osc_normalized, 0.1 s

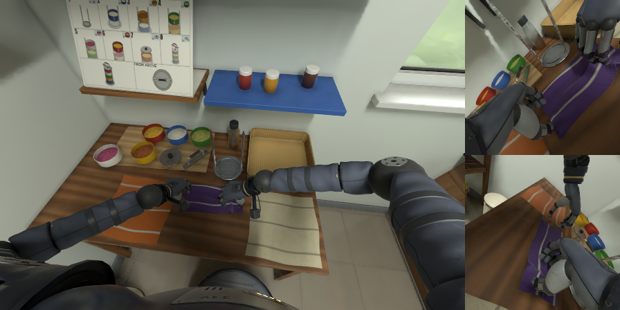R 416 54 50, 1 0 -100, 4 100 0, 41, tips 15 19 125, 21 75 126, 4 75 126, -12 72 122, -28 77 109. L 421 255 54, 0 1 -100, -98 18 0, 42, tips 15 -18 124, 21 -75 125, 4 -76 126, -12 -76 122, -27 -78 110. Base. Head 8 52. Camera 124 10 751, 61 9 -79, 14 -99 0

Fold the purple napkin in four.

[0.000, 0.000, 0.000, 0.000, 0.000, 0.000, 0.13, 0.000, 0.000, 0.000, 0.000, 0.000, 0.000, 0.000, 0.000, 0.000, 0.000, 0.000, 0.000, 0.000, 0.000, 0.000, 0.000, 0.000, 0.000, 0.000, 0.000, 0.000, 0.12, 0.000, 0.000, 0.000, 0.000, 0.000, 0.000, 0.000, 0.000, 0.000, 0.000, 0.000, 0.000, 0.000, 0.000, 0.000, 0.000, 0.000, 0.000, 0.000, 0.000]
